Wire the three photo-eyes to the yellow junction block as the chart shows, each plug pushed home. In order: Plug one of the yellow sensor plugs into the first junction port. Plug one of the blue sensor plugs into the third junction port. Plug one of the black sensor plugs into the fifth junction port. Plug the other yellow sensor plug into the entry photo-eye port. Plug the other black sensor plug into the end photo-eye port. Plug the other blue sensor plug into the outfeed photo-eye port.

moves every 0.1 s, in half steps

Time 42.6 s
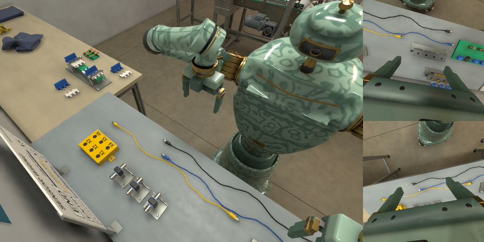C552 R511609348500600500578500437110e473582403 L563608245500600500578500437110e632572254

B512500502
B510500502
B508500501
B506500501
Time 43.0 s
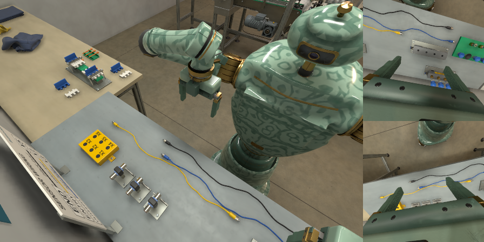C552 R508609345500600500578500437110e470582399 L561608242501600500578500438110e630572251

B504501501
hold
hold
hold
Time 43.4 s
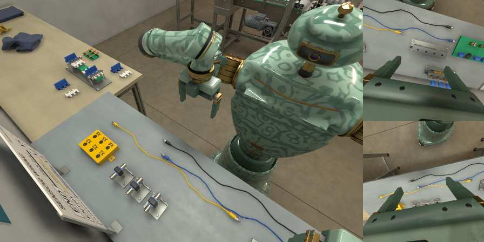C552 R508609344500600500578500437110e469582398 L561608241500600500578500438110e630572250

hold
hold
hold
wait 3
R502500499
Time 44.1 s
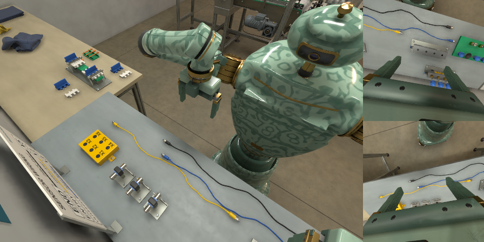C552 R508609344500600500578500437110e469582398 L561608241501600500578500438110e630572250

R504502498499500498500
R504502496496500496500
R506504495495500494500e500502509
R508504494495500494500e501498511
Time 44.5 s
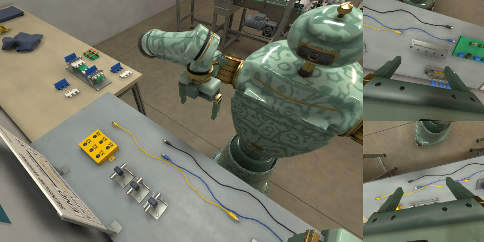C552 R509610343503600497578496438110e469583398 L561608241501600500578500438110e630572250

R512504492494500492500e500502509
R516506487492500488500e498506510
R517506485491502487500e498506510
R521504485489502483500e497510513
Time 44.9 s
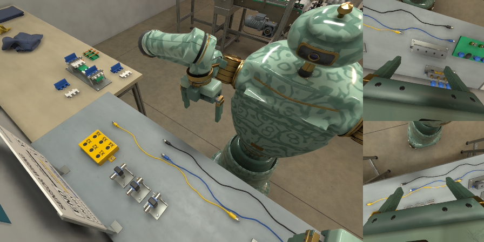C552 R512611340512599491577485438110e469583400 L561608241501600500578500438110e630572250

R528504484487504479500e498510514
R532502479486506476500e501506515
R537498479485508474500e500508518
R542494477485510470500e497514517
